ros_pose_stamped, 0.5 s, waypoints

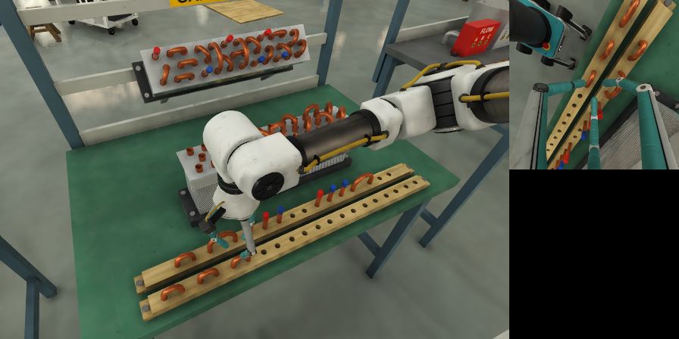R 393 0 53, 0 0 -100, 100 0 0, 38, tips 0 -26 199, 22 13 199, -22 13 200. Base. Camera 85 134 620, 62 -34 -70, -46 -89 2
pose: {position: {x: 0.3925, y: 0.0004, z: 0.0533}, orientation: {x: -0.709, y: -0.706, z: 0.001, w: 0.000}}
gripper: {position: 0.0383}
thumb: {thumb_x: 0.0000, thumb_y: -0.0259, thumb_z: 0.1994}
index: {index_x: 0.0222, index_y: 0.0129, index_z: 0.1992}
middle: {middle_x: -0.0217, middle_y: 0.0128, middle_z: 0.1998}
base: {forward: 0.0000, left: 0.0000, turn_left: 0.000}

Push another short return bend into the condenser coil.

pose: {position: {x: 0.3923, y: 0.0007, z: 0.0228}, orientation: {x: -0.709, y: -0.705, z: -0.001, w: 0.000}}
gripper: {position: 0.0380}
index: {index_x: 0.0223, index_y: 0.0128, index_z: 0.1992}
middle: {middle_x: -0.0212, middle_y: 0.0124, middle_z: 0.1997}
